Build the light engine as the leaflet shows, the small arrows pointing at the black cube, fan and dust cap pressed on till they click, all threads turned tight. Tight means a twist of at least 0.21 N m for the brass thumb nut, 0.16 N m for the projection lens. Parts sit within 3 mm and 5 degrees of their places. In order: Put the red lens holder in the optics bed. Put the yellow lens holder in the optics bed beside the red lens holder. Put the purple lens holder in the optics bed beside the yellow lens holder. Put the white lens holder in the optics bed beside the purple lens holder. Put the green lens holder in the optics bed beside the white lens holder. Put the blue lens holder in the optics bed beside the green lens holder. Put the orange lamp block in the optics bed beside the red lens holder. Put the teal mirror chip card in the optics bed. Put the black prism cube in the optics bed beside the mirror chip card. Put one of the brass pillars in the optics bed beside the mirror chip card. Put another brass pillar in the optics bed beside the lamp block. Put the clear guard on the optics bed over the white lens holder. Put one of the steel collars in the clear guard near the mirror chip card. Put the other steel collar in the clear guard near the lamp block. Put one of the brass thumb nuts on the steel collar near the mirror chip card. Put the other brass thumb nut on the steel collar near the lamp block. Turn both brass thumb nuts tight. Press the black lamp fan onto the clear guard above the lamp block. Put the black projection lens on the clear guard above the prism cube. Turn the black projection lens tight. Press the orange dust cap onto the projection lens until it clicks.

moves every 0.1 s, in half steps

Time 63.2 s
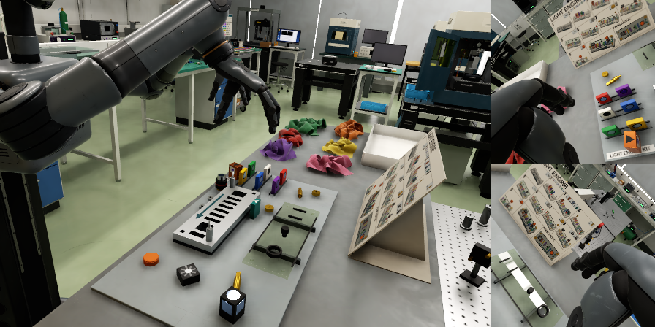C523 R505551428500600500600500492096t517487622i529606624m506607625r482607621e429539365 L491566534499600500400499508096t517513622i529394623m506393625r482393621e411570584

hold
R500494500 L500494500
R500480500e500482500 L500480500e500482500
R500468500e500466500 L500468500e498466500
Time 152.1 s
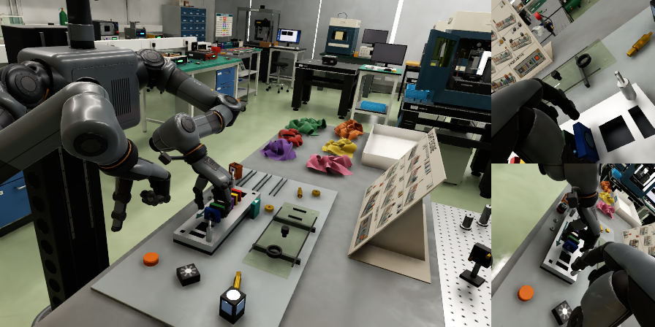C523 R460588389500600500553500585071t517487622i529605624m506544575r487540567e372580377 L489616442500600502403499526035t517489623i527419625m506456575r487460566e489575536

L510464524500512500500
L515468539500522500500
L518476554500530500500
L521480561500534500500
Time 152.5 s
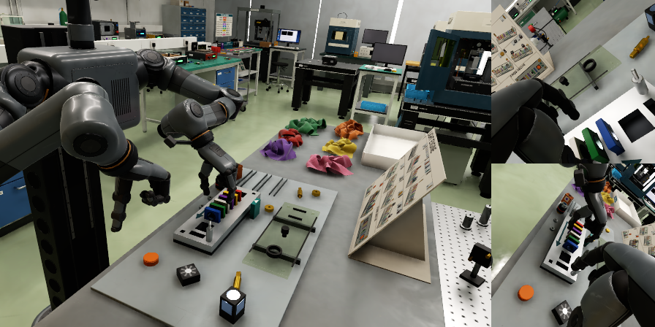C523 R460588389500600500553500585071t517487622i529605624m506544575r487540567e372580377 L491609450500600502408500540035t517489623i527419625m506456575r487460566e490571548

L522480563500536500500e494460601
L523482564501536502500
L522482563501536502500
L522482563498536501500
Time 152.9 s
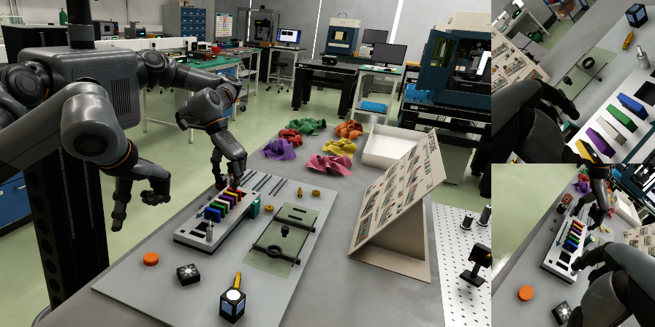C523 R460588389500600500553500585071t517487622i529605624m506544575r487540567e372580377 L496605463501600502423499563035t517489623i527419625m506456575r487460566e487563569

L524482562498536501500
L525482564501534502500
L522482563501534502500
L522482563501536502500
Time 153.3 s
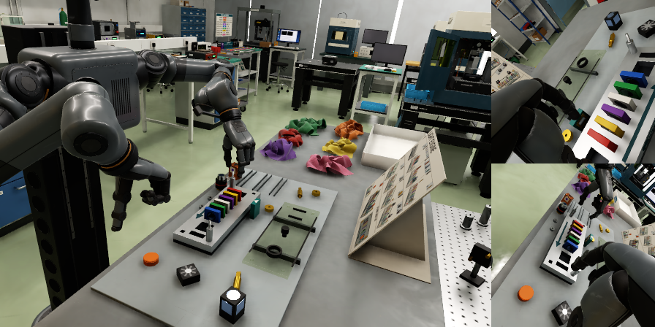C523 R460588389500600500553500585071t517487622i529605624m506544575r487540567e372580377 L501601477500600501442499581035t517489623i527419625m506456575r487460566e479550587

L522482563501536502500
L524480562500536500500
L524480562500536500500
L525482564501536502500
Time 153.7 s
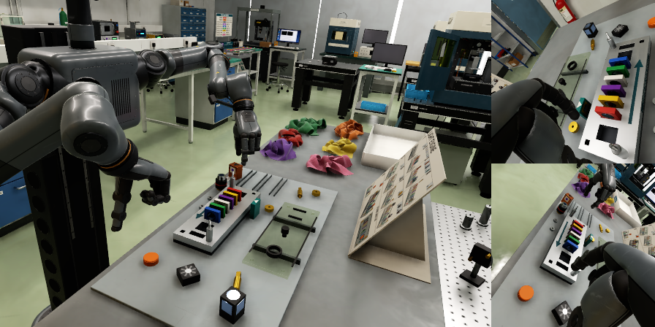C523 R460588389500600500553500585071t517487622i529605624m506544575r487540567e372580377 L506597490501600501466499594035t517489623i527419625m506456575r487460566e468536597

L525482564501536502500
L524482562501534502500
L522482563501536502500
L522482563501536502500
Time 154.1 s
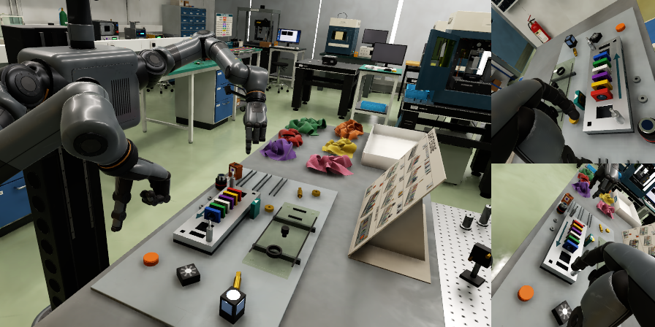C523 R460588389500600500553500585071t517487622i529605624m506544575r487540567e372580377 L511594502500600500488500599035t517489623i527419625m506456575r487460566e462528599

L522482563501536502500
L521482561502536504500
L520484559502536504500
L516488550501530502500
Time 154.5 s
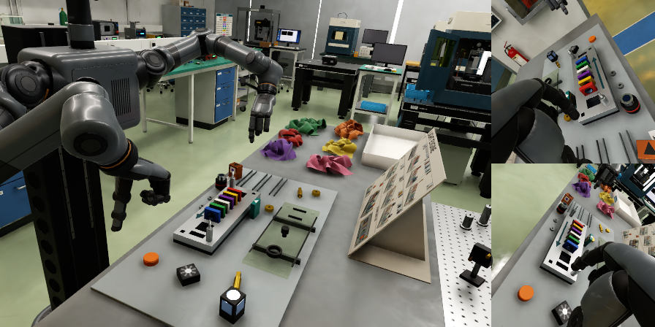C523 R460588389500600500553500585071t517487622i529605624m506544575r487540567e372580377 L516589516500600499518500598035t517489623i527419625m506456575r487460566e461527600

R502500504t500503501i499492502 L512492538501522502500
R505502520501508502500t500508502i499487502 L506496521504512503500
R512506538503516501500t500512502i499484501
R519510560504524503500t500510501i499489500
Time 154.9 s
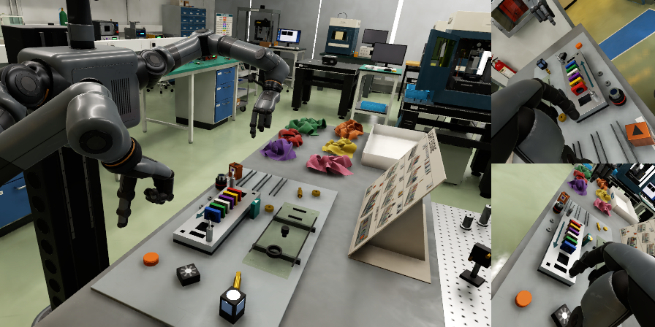C523 R461588393499600501558500582057t517494624i528593625m506544575r487540567e372581378 L518588522499600500528500596035t517489623i527419625m506456575r487460566e461527600

R525510577503532505500t500511500i499490500 L500500500500500500500
R529512586504536507500t500510500i500496500
R530512588504536504500t500510500i500496500
R527512587506534504500t500509500i500496500
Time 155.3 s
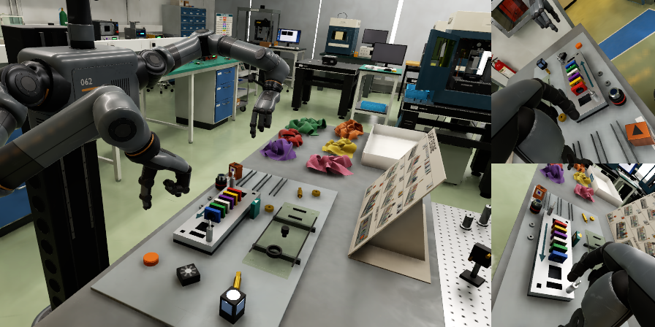C523 R467591411495600504576501565041t517507624i527584625m506544575r487540567e374583379 L518588522499600500528500596035t517489623i527419625m506456575r487460566e461527600

R527512587506534504500t500502500i500496500
R527512587506536504500t500501500 L497500499
R527512587506536504500t500501500
R527514587507536501500e543526523
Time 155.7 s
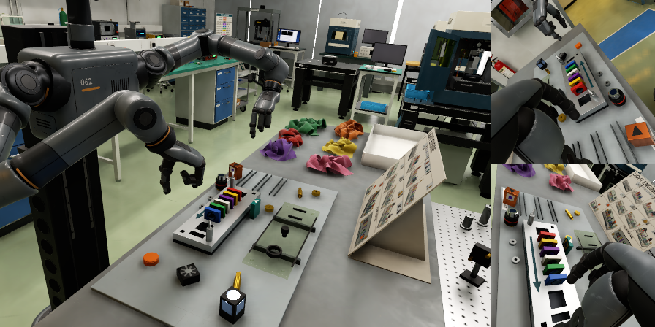C523 R473594430493599510590502543035t517511624i527580625m506544575r487540567e381587382 L518588521499600500528500596035t517489623i527419625m506456575r487460566e461527600

R527514587507536501500t500502500e548528530
R527512587507536501500t500504499i500493499m500500499r500500499
R527512587507536501500t499500500i500499500m500500499r500500499
R527514587507536501500t499500500i500501500m500499500r500501500
